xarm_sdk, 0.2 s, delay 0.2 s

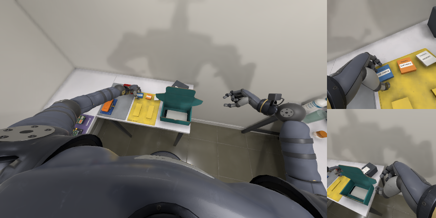R 472 -239 289, -2 71 -71, 100 3 0, 18, tips 15 24 124, 16 70 125, 6 44 75, -10 40 66, -22 39 60. L 584 322 19, 2 -29 -96, -99 -10 1, 41, tips 15 -8 125, 15 -84 126, 6 -44 74, -10 -40 66, -22 -39 59. Base. Head 12 62. Camera 113 14 767, 45 10 -89, 21 -98 0
right.set_servo_cartesian([471.6, -239.0, 289.1, 179.7, -45.1, 92.0])
right.set_gripper_position(156)
right.move_thumb(15.1, 24.0, 124.0)
right.move_index(15.7, 69.8, 124.9)
right.move_middle(6.1, 43.7, 74.6)
right.move_ring(-10.1, 40.1, 65.6)
right.move_little(-21.5, 39.2, 60.0)
left.set_servo_cartesian([583.9, 321.9, 18.6, 179.6, -17.0, -84.1])
left.set_gripper_position(361)
left.move_thumb(15.0, -8.0, 124.5)
left.move_index(15.2, -84.0, 125.5)
left.move_middle(6.3, -43.6, 73.9)
left.move_ring(-9.9, -40.3, 65.8)
left.move_little(-21.5, -39.2, 59.4)
base.move(0.0, 0.0, 0.0)
head.move(12.3, 62.4)

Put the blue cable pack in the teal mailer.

right.set_servo_cartesian([471.5, -239.0, 288.9, 179.7, -45.1, 92.0])
right.set_gripper_position(155)
right.move_thumb(15.2, 23.7, 124.0)
right.move_index(15.5, 69.9, 124.9)
right.move_middle(6.0, 43.8, 74.1)
right.move_ring(-10.1, 40.2, 65.4)
right.move_little(-20.8, 39.3, 59.6)
left.set_servo_cartesian([584.2, 322.2, 15.8, 179.7, -17.0, -84.1])
left.set_gripper_position(351)
left.move_thumb(15.0, -11.6, 124.5)
left.move_index(15.2, -80.5, 125.5)
left.move_middle(6.3, -43.5, 74.9)
left.move_ring(-9.9, -40.3, 65.9)
left.move_little(-21.4, -39.2, 59.5)
